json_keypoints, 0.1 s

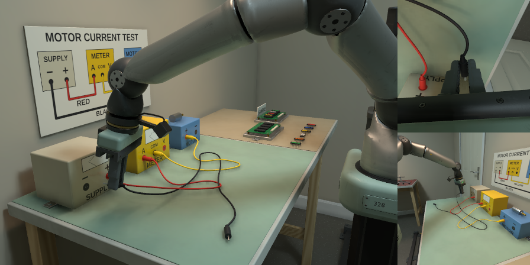R 416 -519 74, 5 -20 -98, 97 26 0, 12. Base. Camera 881 -62 363, -84 -46 -28, -48 88 -1
{"arm": {"points": [409.5, -495.7, 191.6, 400.5, -523.5, 74.1, 431.2, -515.4, 74.2]}, "base": [0.0, 0.0, 0.000]}

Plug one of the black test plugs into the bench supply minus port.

{"arm": {"points": [413.1, -517.9, 178.1, 405.2, -544.0, 60.8, 425.1, -542.6, 60.9]}}
